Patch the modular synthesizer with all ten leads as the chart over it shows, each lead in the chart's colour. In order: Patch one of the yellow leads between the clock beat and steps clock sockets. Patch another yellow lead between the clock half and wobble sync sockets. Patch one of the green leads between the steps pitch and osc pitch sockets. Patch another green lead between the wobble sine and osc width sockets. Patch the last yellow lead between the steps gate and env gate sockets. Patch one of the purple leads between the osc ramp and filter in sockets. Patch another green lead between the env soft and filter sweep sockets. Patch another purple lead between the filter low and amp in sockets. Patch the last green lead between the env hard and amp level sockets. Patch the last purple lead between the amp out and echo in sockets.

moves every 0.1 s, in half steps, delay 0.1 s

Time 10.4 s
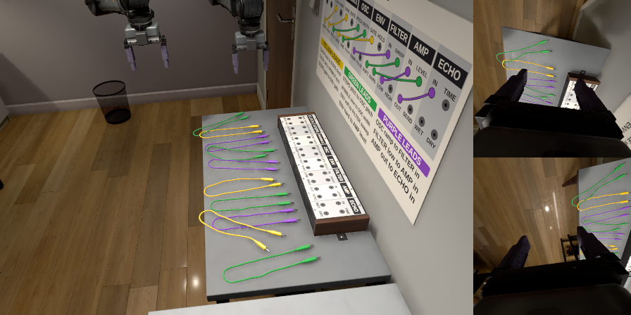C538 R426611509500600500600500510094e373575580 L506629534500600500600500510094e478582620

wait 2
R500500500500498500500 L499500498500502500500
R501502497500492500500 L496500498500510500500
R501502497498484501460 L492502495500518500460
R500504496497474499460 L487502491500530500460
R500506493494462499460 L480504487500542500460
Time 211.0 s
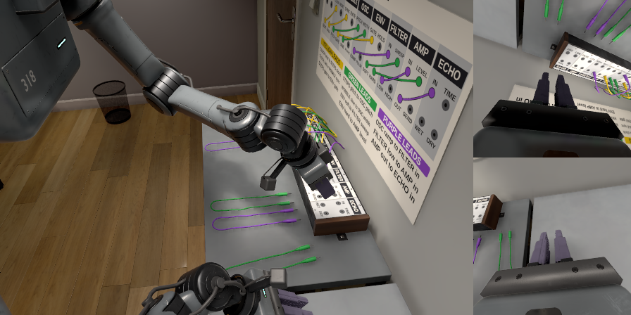C538 R526653328577562515519500402015e474564253 L544633386548587513476499597017e453597441

L492500521523560499500
L490498525529578498500
L489500528536592494500
L487500525541598490500
L485498521544596486500
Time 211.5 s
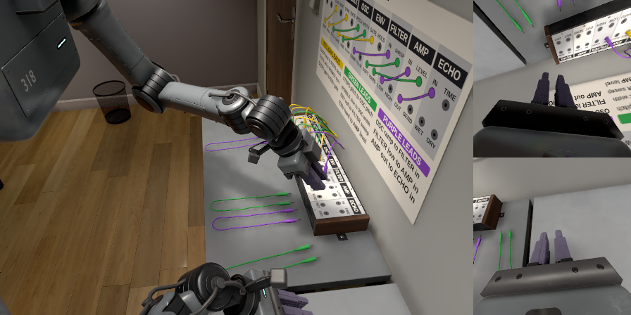C538 R525653328577562515519500402015e474564253 L542633392555583500540473587017e444600448

L485496517543590482500
L483498511545582478500
L484498505545572478500
L486498500547564477500
L485498495549560476500
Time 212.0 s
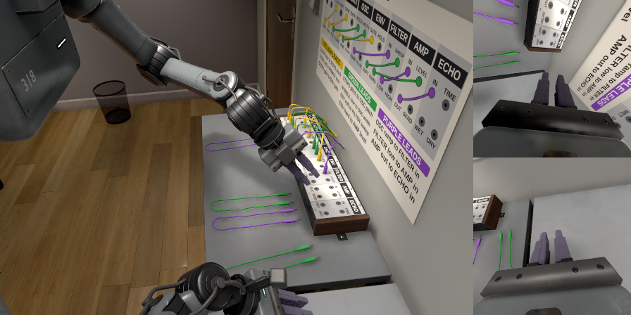C538 R526653329577562515519500402015e474564253 L537632395565575487576437516017e443592469

L485498498549556476500
L485496498550554475500
L486498497552552474500
L486498492555550475500
R506500501 L485498491558544475500
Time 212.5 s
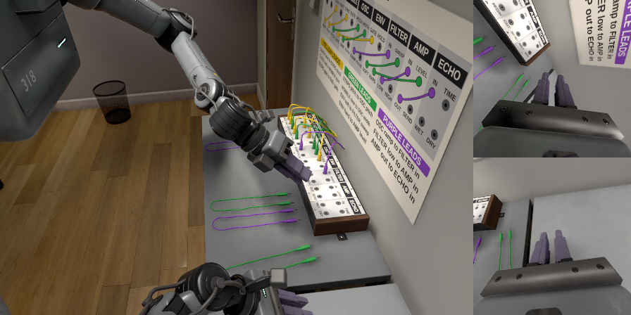C538 R526653329577562515519500402015e474564253 L533631394576564485544433441017e458572483

R513500501500498500500 L486500485558538475500
R520498502 L489504479560530479500
R527500502501498497500 L490510473561522480500
R533500503501496497500 L491520470560512486500
R533500503 L493532471556502491500
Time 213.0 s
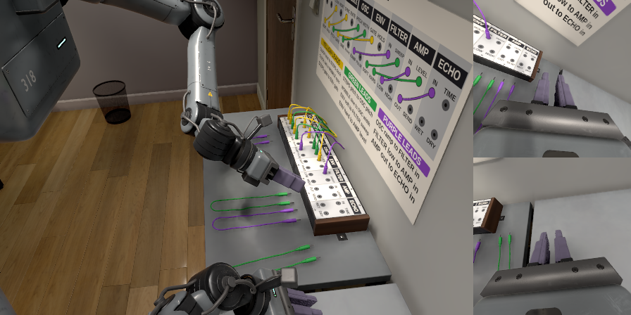C538 R532653329577561517521500402015e475564254 L530633388584554498514473405017e480562465

R533498503502496499500 L496546467543494496500
R530500507501496497500 L497556469533488500500
R529502519499496498500 L495566477520486502500
R526506538500496500500 L496570483508486502500
R518514562 L497574492503490501500
